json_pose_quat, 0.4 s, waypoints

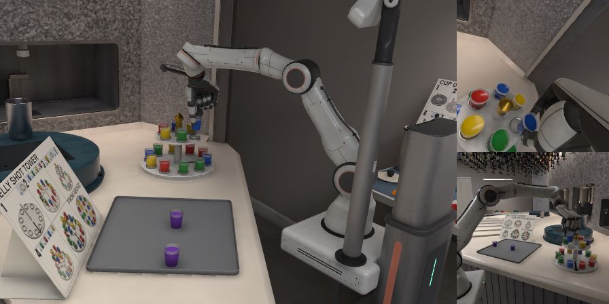R 737 103 220, -1 0 -100, 52 -86 -1, 20, tips 22 37 176, 21 93 178, 10 64 89, -14 60 80, -31 60 73. Camera -687 1247 719, 69 -64 -33, -66 -74 6
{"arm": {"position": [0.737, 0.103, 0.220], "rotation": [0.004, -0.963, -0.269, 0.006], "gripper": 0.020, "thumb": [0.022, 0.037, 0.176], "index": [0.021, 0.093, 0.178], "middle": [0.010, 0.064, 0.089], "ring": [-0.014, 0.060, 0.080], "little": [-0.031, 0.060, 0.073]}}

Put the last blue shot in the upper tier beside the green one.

{"arm": {"position": [0.749, 0.099, 0.214], "rotation": [0.000, -0.963, -0.269, -0.001], "gripper": 0.005, "thumb": [0.022, 0.050, 0.174], "index": [0.023, 0.082, 0.175], "middle": [0.009, 0.064, 0.089], "ring": [-0.015, 0.061, 0.080], "little": [-0.030, 0.059, 0.073]}}
